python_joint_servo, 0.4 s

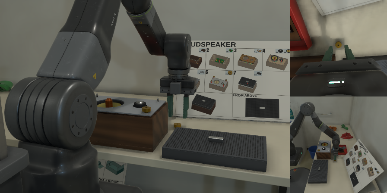R joints 3 48 80 0 52 -3, 598 -97 49, 0 0 -100, 0 -100 0, 38. Torso joints 411. Base. Camera -392 -328 381, 91 32 -26, 32 -95 -1
arm.servo_j([0.059, 0.845, 1.389, 0.001, 0.907, -0.060])
arm.gripper.move(0.038)
torso.move(0.411)
base.move(0.000, 0.000, 0.000)

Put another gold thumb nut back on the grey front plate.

arm.servo_j([0.059, 0.889, 1.401, 0.001, 0.851, -0.059])
